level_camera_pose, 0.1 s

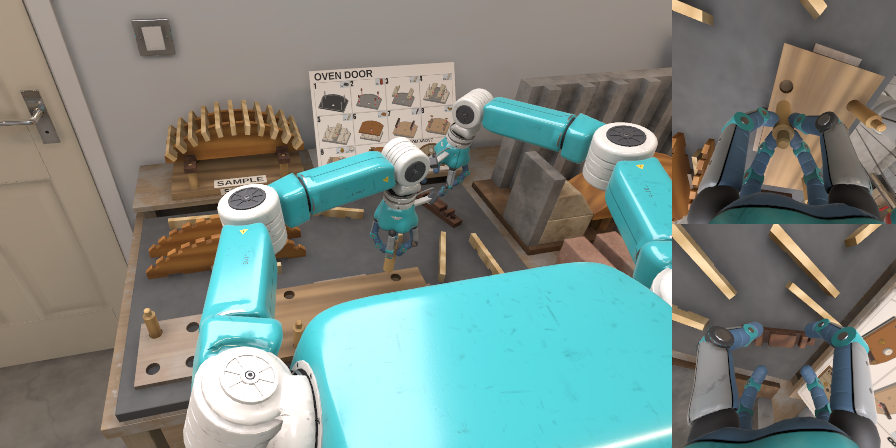R 271 613 905, -13 98 17, -2 -18 98, 63, tips 0 -39 123, 38 0 123, 0 38 123, -38 0 123. L 132 630 672, -1 100 0, 96 1 -27, 15, tips 0 16 122, 17 0 122, 0 -12 122, -12 0 122. Base. Camera 1551, 2 64 77, 100 -3 0
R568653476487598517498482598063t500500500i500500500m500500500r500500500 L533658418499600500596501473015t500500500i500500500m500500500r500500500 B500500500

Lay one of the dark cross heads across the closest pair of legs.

R571658482486597519513482598063i500500501m500500501r500500501 L538660420500600501596501472000t500478486i470502478m502527481r527502481
